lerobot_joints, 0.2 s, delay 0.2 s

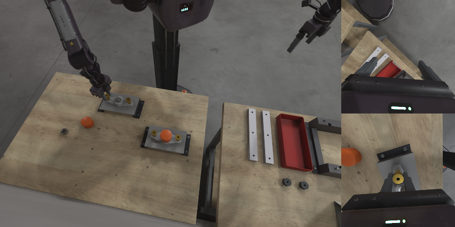R joints 72 126 -119 121 -46 -11 38, 122 -490 90, -1 1 -100, -63 78 1, 27. L joints -29 133 22 101 -67 33 128, 471 372 350, 0 0 -100, 0 100 0, 110. Torso joints 880. Base. Camera 744 -451 896, -40 23 -89, 48 87 1
{"right_j1.pos": 71.8, "right_j2.pos": 125.8, "right_j3.pos": -119.3, "right_j4.pos": 120.5, "right_j5.pos": -46.1, "right_j6.pos": -10.7, "right_j7.pos": 38.5, "right_grip.pos": 24, "left_j1.pos": -29.0, "left_j2.pos": 133.1, "left_j3.pos": 21.6, "left_j4.pos": 101.4, "left_j5.pos": -66.8, "left_j6.pos": 32.9, "left_j7.pos": 127.5, "left_grip.pos": 100, "t1.pos": 880.1, "forward.pos": 0.0, "left.pos": 0.0, "turn_left.pos": 0.0}

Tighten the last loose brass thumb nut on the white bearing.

{"right_j1.pos": 80.4, "right_j2.pos": 128.9, "right_j3.pos": -122.2, "right_j4.pos": 120.0, "right_j5.pos": -52.5, "right_j6.pos": -12.9, "right_j7.pos": 86.4, "right_grip.pos": 14, "left_j1.pos": -28.9, "left_j2.pos": 133.0, "left_j3.pos": 21.6, "left_j4.pos": 101.5, "left_j5.pos": -66.9, "left_j6.pos": 32.9, "left_j7.pos": 127.5, "left_grip.pos": 100, "t1.pos": 879.7, "forward.pos": 0.0, "left.pos": 0.0, "turn_left.pos": 0.0}
